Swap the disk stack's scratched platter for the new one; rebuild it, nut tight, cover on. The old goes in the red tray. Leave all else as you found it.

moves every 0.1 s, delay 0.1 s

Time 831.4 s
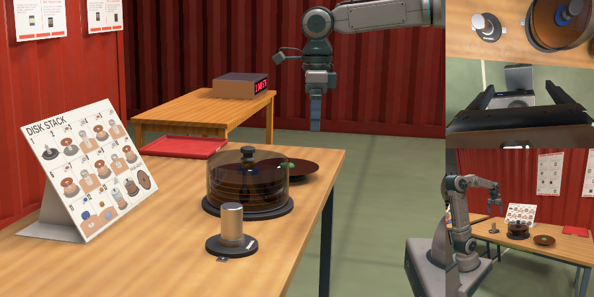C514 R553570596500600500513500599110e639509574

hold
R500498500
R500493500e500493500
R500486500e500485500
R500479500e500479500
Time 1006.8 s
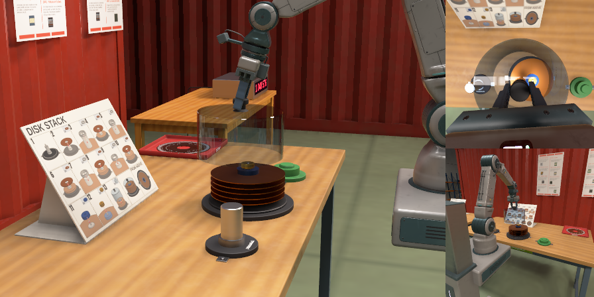C514 R511565634474596506523501597039e608479614

R509524518
R505527508500502500500
R502518501
R501506499500500500500
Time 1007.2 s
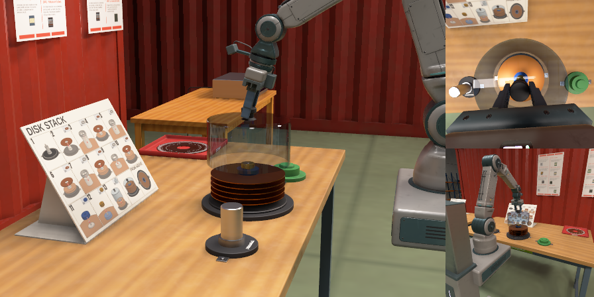C514 R516574643475596507528500596039e607479616

hold
R501498501
hold
R500500500
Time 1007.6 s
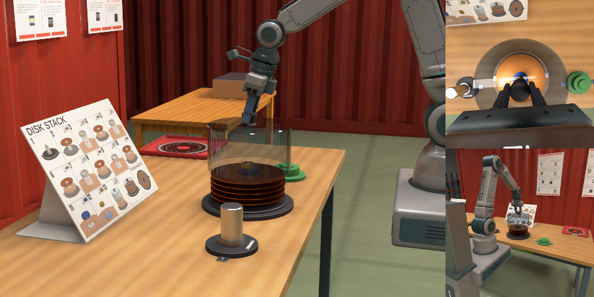C514 R516576643475596507528500596039e606480616

R500511500
R499525500
R499537500
R499540500
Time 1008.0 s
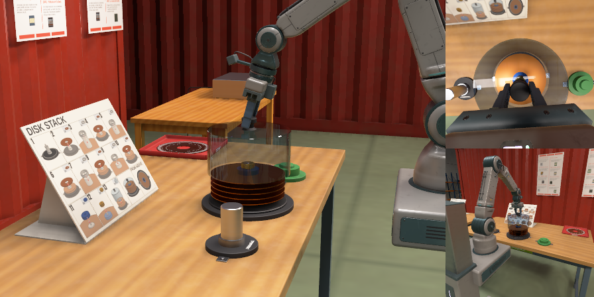C514 R516581643474596507528500596039e604481617

R501535499
R501526500
R501518500
R501513500
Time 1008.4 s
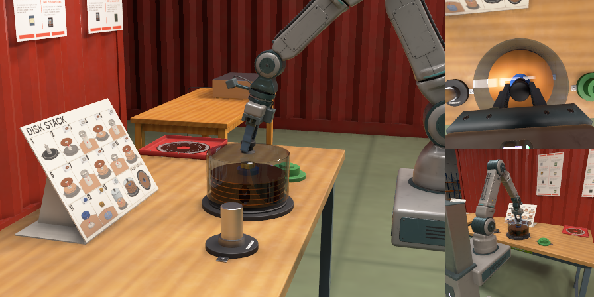C514 R515596643475596507528500596039e596484619

R501507500
hold
hold
R500501500500500500525
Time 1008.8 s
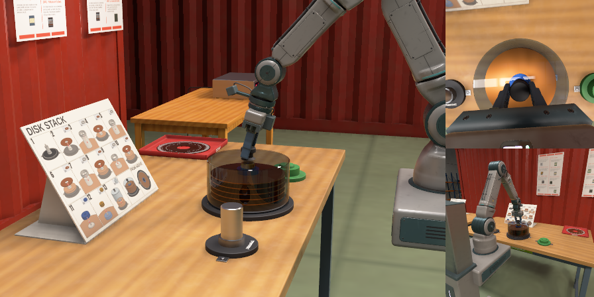C514 R516600643474596507528500596039e594485620

hold
hold
hold
R501498500
R503490499
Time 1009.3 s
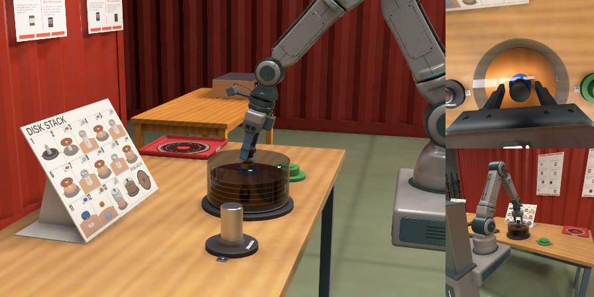C514 R516600643474596507528500596064e594485620

R506480498
R512473497
R520472495
R530477492
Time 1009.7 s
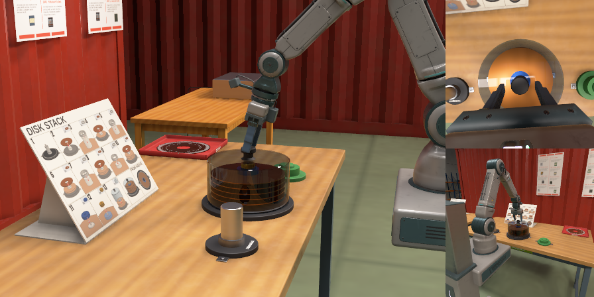C514 R518593642474596507528500596064e600482618

R538483489
R543487488
R543489488
R538491490
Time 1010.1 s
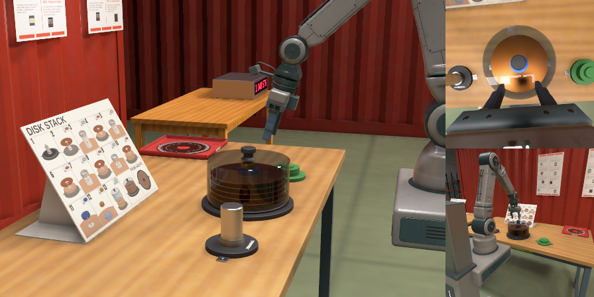C514 R532585638474596507528500596064e616477614

R528493492
R515496496
R505499498
hold
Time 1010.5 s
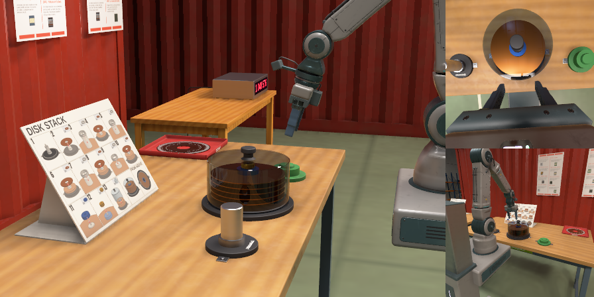C514 R544582634474596507528501596064e628475610

hold
hold
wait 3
R500499499
hold
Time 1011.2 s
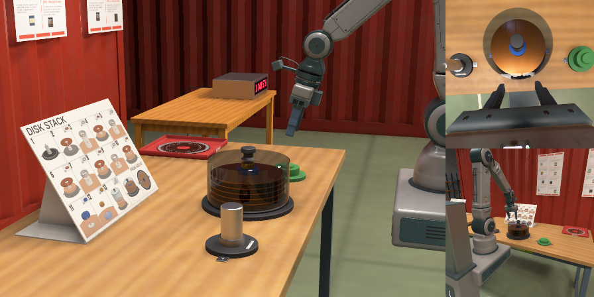C514 R544582634474596507528501596064e628475610

hold
hold
hold
hold
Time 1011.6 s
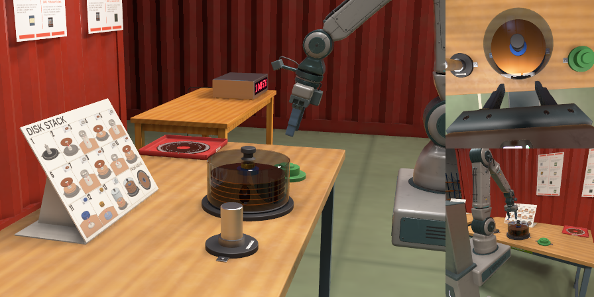C514 R544582634474596507528501596064e629475610

hold
hold
hold
hold
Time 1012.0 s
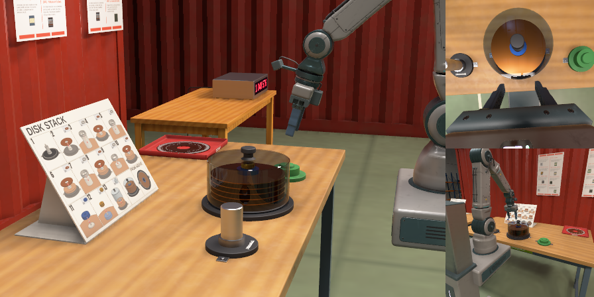C514 R544582634474596507528501596064e629475610

hold
hold
hold
hold
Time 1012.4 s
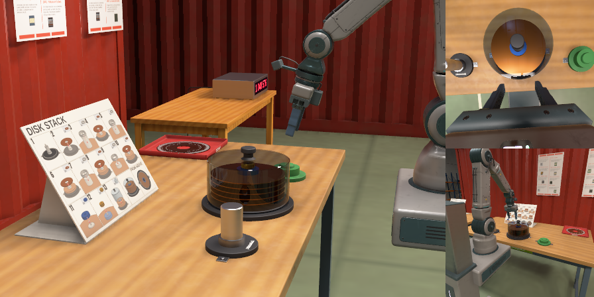C514 R544582634474596507528501596064e629475610

done
